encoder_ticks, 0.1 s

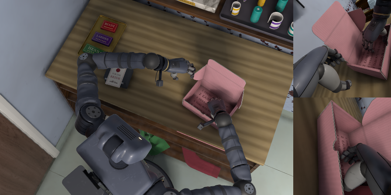R joints 68 33 -83 94 62 -48 -3, 569 -38 18, 19 -6 -98, 43 90 2, 62, tips 16 5 124, 21 84 126, 4 80 125, -12 81 121, -28 83 110. L joints 57 56 -53 117 62 -57 20, 542 159 163, 19 -14 -97, -78 58 -24, 55, tips 15 -12 124, 21 -82 125, 4 -82 125, -13 -82 122, -28 -84 109. Torso joints 621. Base. Camera -53 -334 1749, 23 31 -92, 74 -67 -4
2816,2419,1108,3118,2750,1505,2012,62,16,5,124,21,84,126,4,80,125,-12,81,121,-28,83,110,2701,2683,1445,3378,2758,1396,2272,55,15,-12,124,21,-82,125,4,-82,125,-13,-82,122,-28,-84,109,621,0,0,2048

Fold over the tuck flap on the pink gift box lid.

2799,2409,1097,3088,2749,1524,1994,38,17,30,123,22,83,126,4,80,125,-12,81,121,-27,83,110,2701,2683,1445,3378,2758,1396,2272,55,15,-12,124,21,-82,125,4,-82,125,-12,-82,122,-28,-84,109,619,0,0,2048
